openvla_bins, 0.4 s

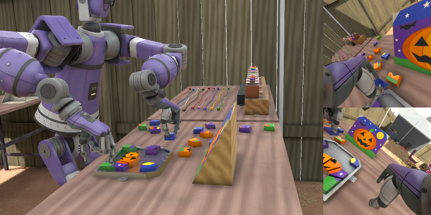R -172 141 939, 5 98 20, 98 -1 -19, 34, tips 14 13 124, 15 80 126, 7 44 74, -10 40 66. L 36 86 1213, 7 98 20, -69 19 -69, 14, tips 16 -25 124, 16 -65 125, 7 -44 63, -10 -42 56. Base. Camera 1252, -6 -98 -20

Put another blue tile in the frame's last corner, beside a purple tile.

125 129 118 127 128 126 90 128 128 128 128 128 128 128 128 128 128 128 128 110 147 123 127 125 127 0 128 128 128 128 128 128 128 128 128 128 128 128 128 128 128
